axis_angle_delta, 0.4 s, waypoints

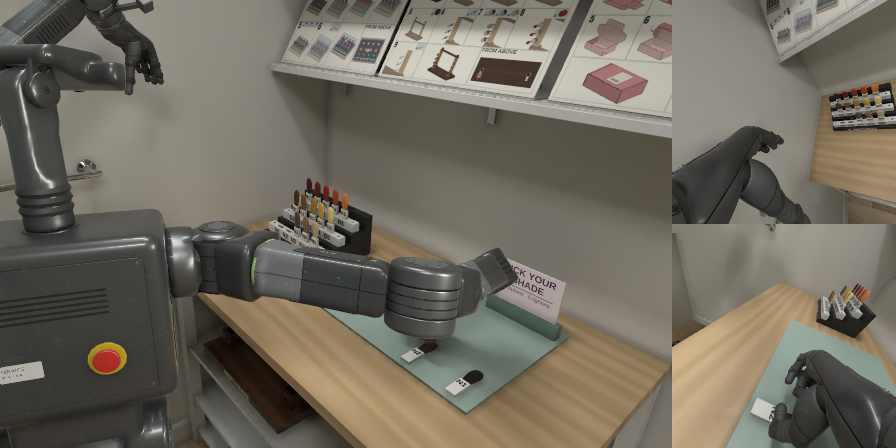R 64 -604 53, -6 30 -95, 94 34 4, 16, tips 17 25 106, 17 69 108, 7 43 74, -10 40 66, -21 39 59. L 509 -123 509, 7 -4 -100, -86 50 -8, 96, tips 15 12 123, 21 -106 124, 4 -106 125, -13 -107 122, -28 -104 102. Base. Camera -660 -179 650, 87 -30 -39, -31 -95 3

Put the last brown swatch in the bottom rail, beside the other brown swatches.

right position: -1.4 -0.3 -2.3; rotation: 0.79 0.61 0.07 2.7; index: 0.0 0.0 0.0; middle: 0.0 0.0 0.0; ring: 0.0 0.0 0.0; little: 0.0 0.0 -0.1
left position: 0.0 0.0 0.0; rotation: -0.04 1.00 0.05 0.1
base: 0.0 0.0 0.0
